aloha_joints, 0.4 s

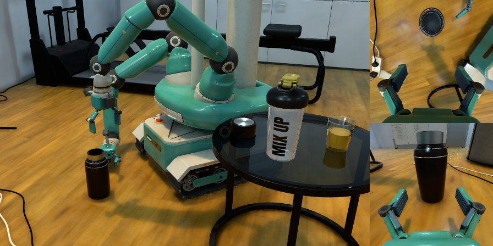R joints 32 105 70 86 71 -5, 485 -42 88, 47 88 -4, 88 -47 0, 96. L joints -10 47 101 -32 40 145, 502 115 316, -1 0 -100, -95 -32 0, 96. Torso joints 23. Camera 829 1349 846, -43 -82 -38, -89 46 1
[-0.179, 0.823, 1.763, -0.552, 0.704, 2.527, 1.00, 0.564, 1.829, 1.228, 1.499, 1.231, -0.086, 1.00, 0.023]

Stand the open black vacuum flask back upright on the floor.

[-0.264, 1.045, 1.570, -0.548, 0.691, 2.571, 1.00, 0.564, 1.830, 1.226, 1.498, 1.232, -0.086, 1.00, 0.023]
